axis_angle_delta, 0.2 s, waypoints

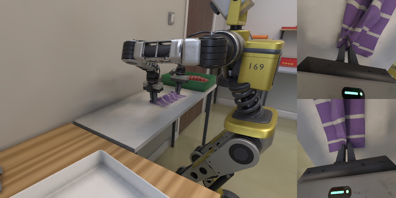R 403 -251 18, 0 14 -99, 100 3 0, 7. L 439 -26 15, 1 -14 -99, -100 -3 0, 10. Base. Camera -150 805 413, 57 -75 -35, -79 -61 1

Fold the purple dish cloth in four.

right position: -0.2 0.0 -0.1; gripper: 1.2
left position: -0.4 0.0 -0.3; gripper: 1.4
base: 0.0 0.0 0.0
